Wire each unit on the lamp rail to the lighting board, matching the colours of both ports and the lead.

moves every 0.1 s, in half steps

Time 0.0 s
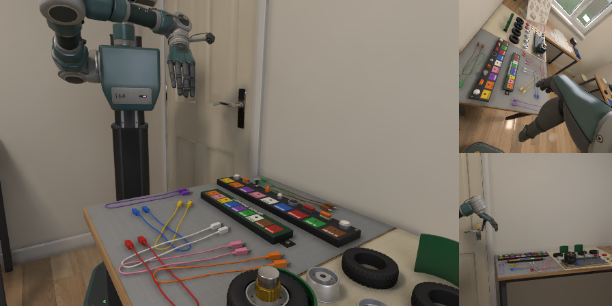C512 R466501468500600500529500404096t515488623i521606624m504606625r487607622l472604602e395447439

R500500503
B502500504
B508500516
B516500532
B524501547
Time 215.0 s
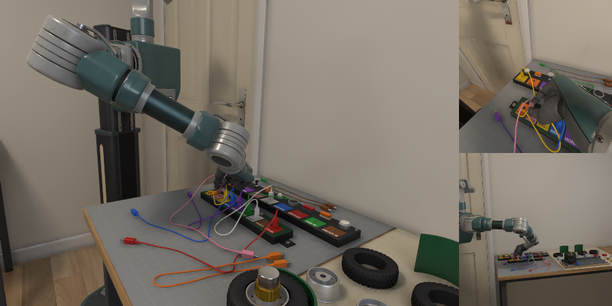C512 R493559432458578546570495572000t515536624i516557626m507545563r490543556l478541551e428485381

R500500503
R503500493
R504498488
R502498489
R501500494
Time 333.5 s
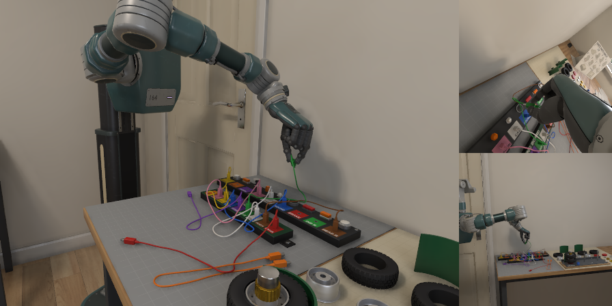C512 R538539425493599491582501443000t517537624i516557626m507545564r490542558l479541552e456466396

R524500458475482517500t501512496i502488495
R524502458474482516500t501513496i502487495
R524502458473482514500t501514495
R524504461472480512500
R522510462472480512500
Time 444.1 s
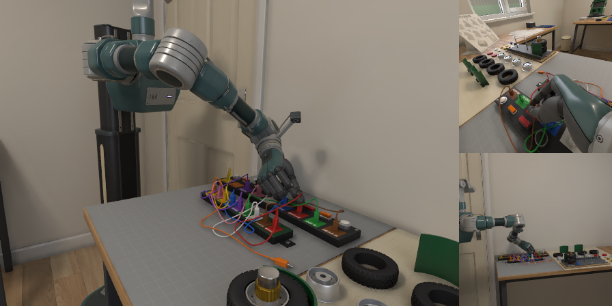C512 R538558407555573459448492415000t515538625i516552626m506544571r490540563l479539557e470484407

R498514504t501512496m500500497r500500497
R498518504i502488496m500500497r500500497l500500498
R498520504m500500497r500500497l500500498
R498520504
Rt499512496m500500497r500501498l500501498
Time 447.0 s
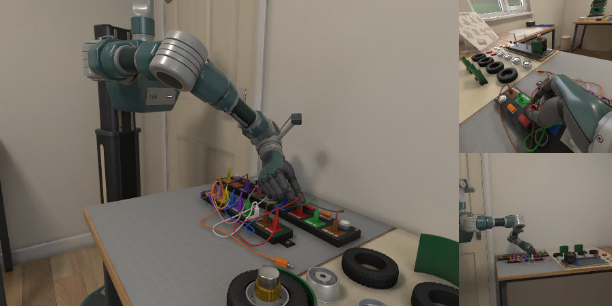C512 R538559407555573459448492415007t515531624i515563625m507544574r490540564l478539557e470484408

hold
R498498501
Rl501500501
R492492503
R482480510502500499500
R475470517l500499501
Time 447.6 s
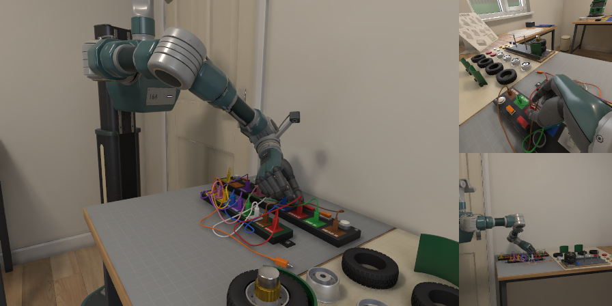C512 R536557407555573460447493415007t515531624i516562625m507544574r490540566l479540559e469483406

R472466520503500500500
R474464516503500505500
R479464508507500510500
R483466493509500513500
R486468473511500512500
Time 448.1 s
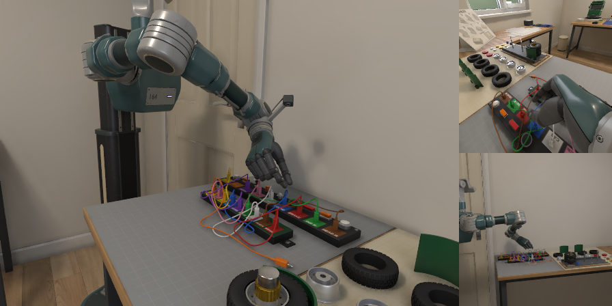C512 R530548409551578464448494415007t515531624i516562625m507544574r490540566l478539560e465476402

R485472452511500512500
R483480434509500513500
R481488421508500511500
R477492411508500511500
R474500408509500513500
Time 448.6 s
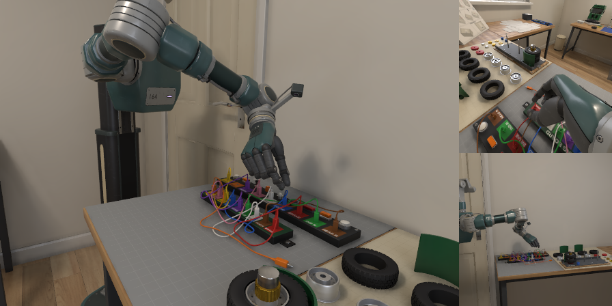C512 R525544391541586471448496414007t515531624i516562625m507544574r490540566l478539560e452470393

R473510406509500513500
R477524411508500511500
R480542423508500511500
R485554440509500513500
R488558455509500513500
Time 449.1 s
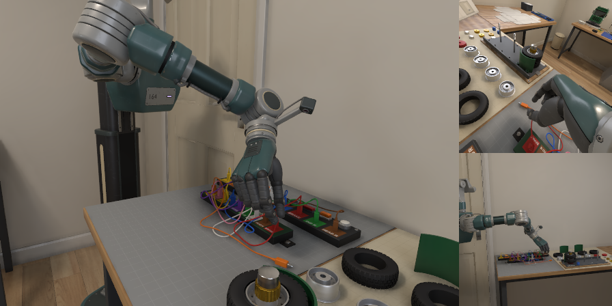C512 R519553369530593480449498414007t515531624i516562625m507544574r490540566l478539560e444474387

R492548471507500510500
R496532488506500508500
R499516498
R501504502501500502500
hold
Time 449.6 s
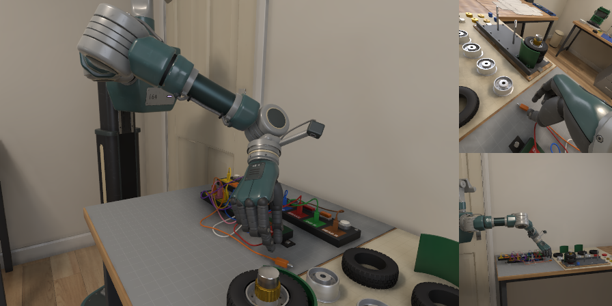C512 R518561364524596484449499414007t515531624i516562625m507544574r490540566l478539560e445478388

hold
hold
R500498503499502498500
R502498503499506498500
R504504502500506500500
R507512500500506500500
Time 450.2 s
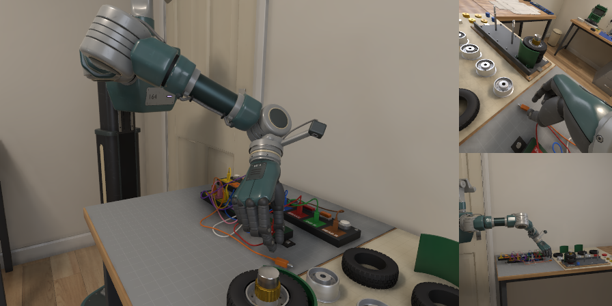C512 R519561364524596483446499416007t515531624i516562625m507544574r490540566l478539560e447479388

R507516500
R506518498
R503518498
R501518502
R500512503
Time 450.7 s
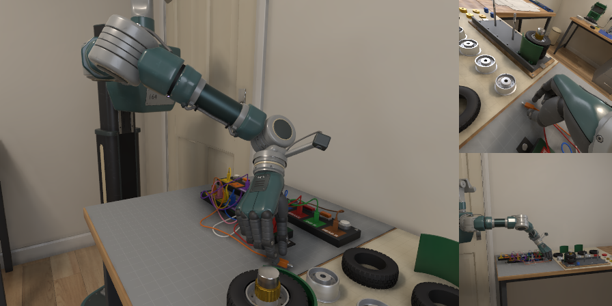C512 R520566364524596483445499417007t515531624i516562625m507544574r490540566l478539560e449483390

R500508503
hold
hold
hold
Rt500505500i500497500
hold
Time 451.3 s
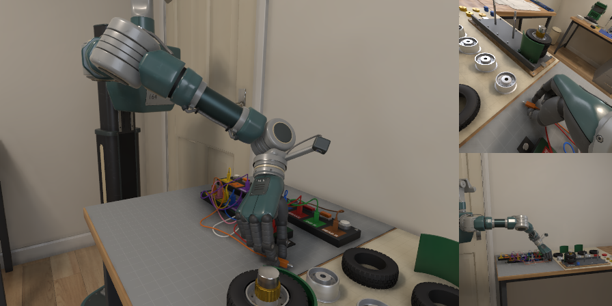C512 R520568364524596483445499417004t515533625i516561625m507544574r490540566l478539560e450483390

Rt500505500i500496500
Rt500505500i500496501
Rt499505500
Rt500503499i501498499
Rt500507497i501493497m500500498r500500498l501501498
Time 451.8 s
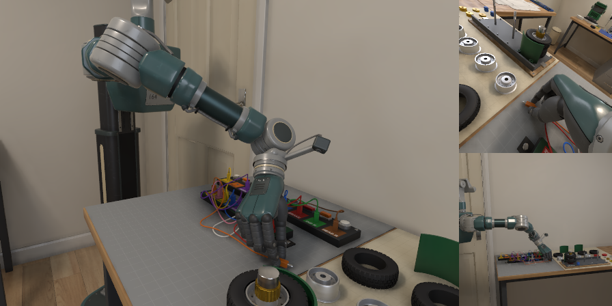C512 R520568364524596483445499417000t515537625i516559626m507544574r490540566l479539560e449483390

Rt501508496i502492496m500500497r500500497
Rt501509497i501491497m500500497r500500497l501500497
Rm500500497r500500497l501500497
Rm500500497r500500497
Rm500500497r500500497l500500498
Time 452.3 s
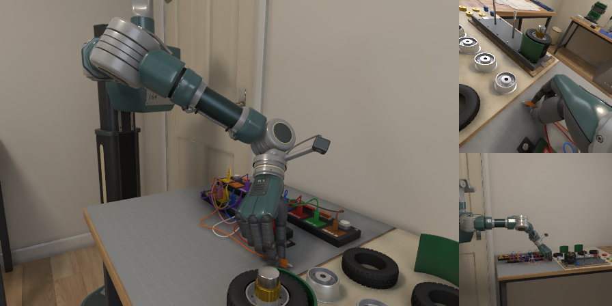C512 R520568364524596483445499417000t515538624i516558625m507544569r490540561l479539555e449483390

Rm500500497r500500497l500500498
hold
R500496503t501510497i502489497m500500497r500501497l500501498
R500486503t501514496i502486495m500500497
R498472501500502500500t502514495m500500497
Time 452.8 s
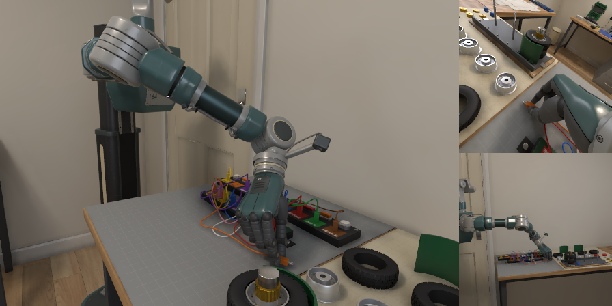C512 R520566364524596483445499417000t515538624i516557625m507544565r490541557l479540552e449483390

R494462502500510500500t502515495m500501498r499501499l500501499
R491458504500520500500m500501498
R484462509500530500500r500501499l500501499
R479468508501536502500r500502499
R471478508501536502500e506490505
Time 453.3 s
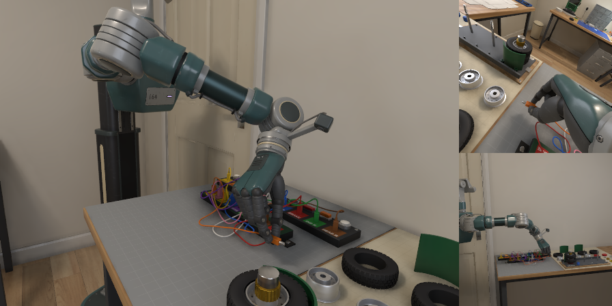C512 R516557364519596478427499432000t515538624i516557625m507545563r490543556l478542551e450479390

R464488508501536502500
R458494510501538502500
R458498510501538502500
R458500510501536502500
R458500510501536502500
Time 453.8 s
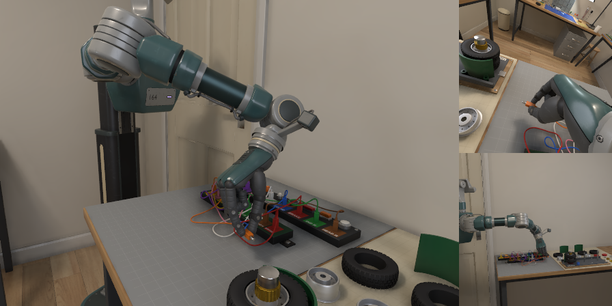C512 R506556366511596474409499458000t515538624i516557625m507545563r490543556l478542551e449479390

R458498510500536500500
R460498509500538500500
R460498509501538502500
R460498509503536500500
R458498510503536500500
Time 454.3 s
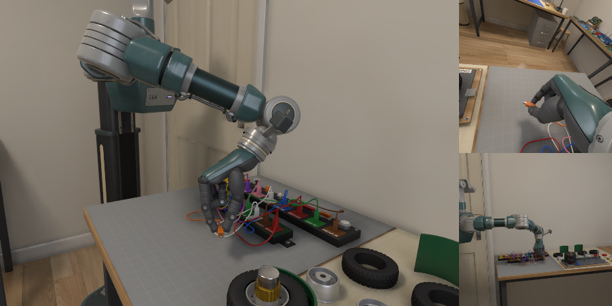C512 R494556368501596473400499494000t515538624i516557625m507545563r490543556l478542551e445481387

R458500510501536502500e484498492
R460500509500536500500
R460498509502538499500
R458500510503538500500
R457498508501536502500
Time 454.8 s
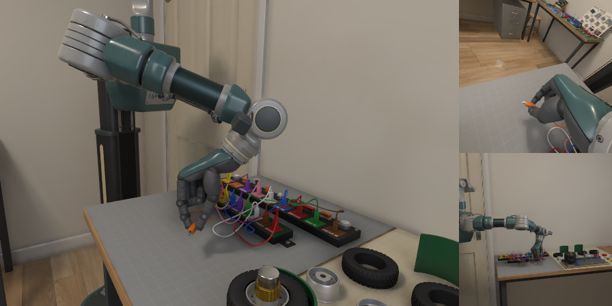C512 R482556370491597476404498528000t515538624i516557625m507545563r490543556l478542551e438481385

R460502509500536500500e475496488
R461504508502536499500
R466510507502536499500
R469518507502536499500
R476522504502538499500
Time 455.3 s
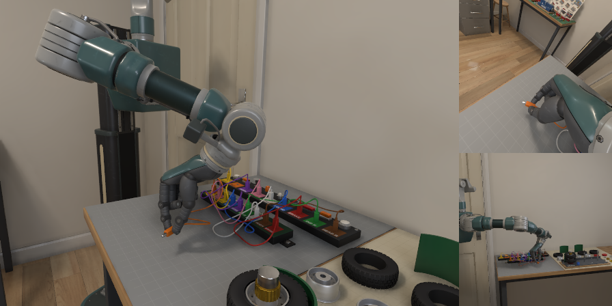C512 R473559371484597481419499559000t515538624i516557625m507545563r490543556l478542551e431482382

R482520503502536499500
R490516502500528500500
R495510503500520500500
R498512504500512500500
R500516503
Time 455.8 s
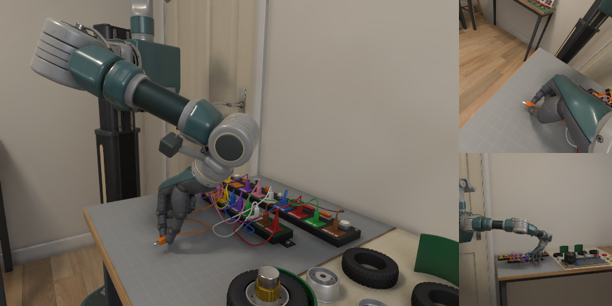C512 R471563372481597485433498574000t515538624i516557625m507545563r490543556l478542551e428485381

R500518503
R500516503
R500512503
R500508503t502514495i502485494
hold
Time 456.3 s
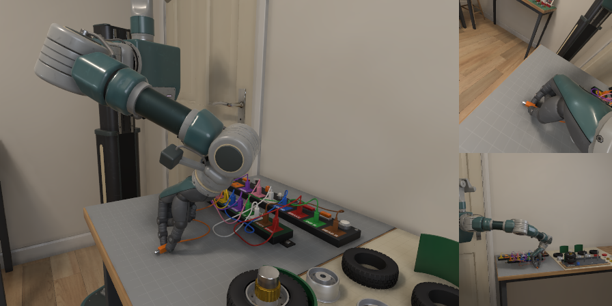C512 R471567372481597485433498574000t515538624i516557625m507545563r490543556l478542551e430487382

hold
hold
Rt501507498i501493498
Rt500501500i500500501
Rt500499500i500501500
Rt500498500i500501499
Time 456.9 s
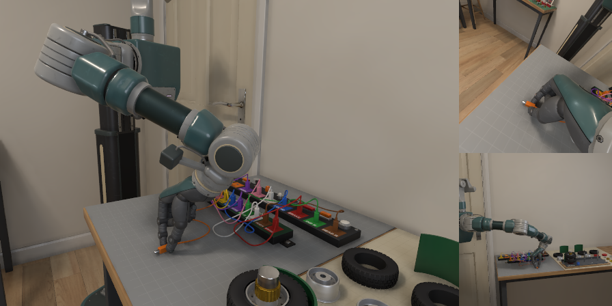C512 R471567372481597485432498574001t515536625i516559626m507545562r490543556l478542551e430487382

Rt500498500i500501499
Rt500498500i499503500
Rt500497500i499503500
Rt500497500i500502500m500500502r500499502l500499501
Rm500499507r500498506l501498505
